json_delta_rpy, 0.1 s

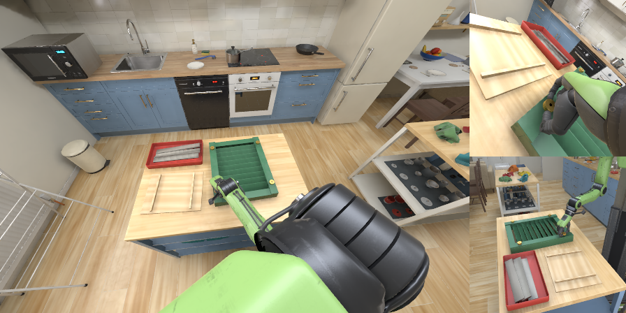R 466 -177 53, 0 0 -100, 100 -6 0, 14, tips 16 27 107, 20 67 109, 7 45 69, -10 42 63. Base. Head -35 52. Camera 112 -43 818, 51 -35 -79, -57 -82 0

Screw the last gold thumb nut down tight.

{"arm": {"grip": 0.11, "thumb": {"thumb_x": -2.7, "thumb_y": 1.7, "thumb_z": 0.1}, "index": {"index_x": 2.1, "index_y": -1.8, "index_z": 0.0}}}
